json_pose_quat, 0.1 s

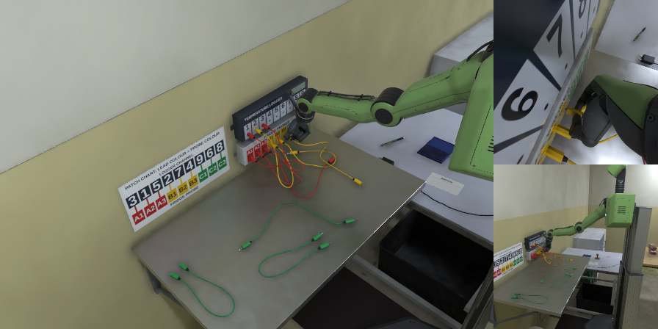R 682 -283 71, 49 42 -77, -17 -82 -55, 1, tips 16 36 105, 18 57 108, 7 46 62, -10 44 56. Base. Camera 107 834 1030, 43 -63 -65, -86 -51 -8
{"arm": {"position": [0.682, -0.283, 0.071], "rotation": [0.261, -0.927, 0.154, -0.221], "gripper": 0.001, "thumb": [0.016, 0.036, 0.105], "index": [0.018, 0.057, 0.108], "middle": [0.007, 0.046, 0.062], "ring": [-0.010, 0.044, 0.056]}, "base": [0.000, 0.000, 0.000]}

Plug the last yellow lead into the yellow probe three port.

{"arm": {"position": [0.693, -0.284, 0.074], "rotation": [0.265, -0.922, 0.165, -0.230], "gripper": 0.000, "thumb": [0.021, 0.058, 0.091], "index": [0.024, 0.035, 0.091], "middle": [0.007, 0.045, 0.062], "ring": [-0.010, 0.043, 0.055]}, "base": [0.000, 0.000, 0.001]}
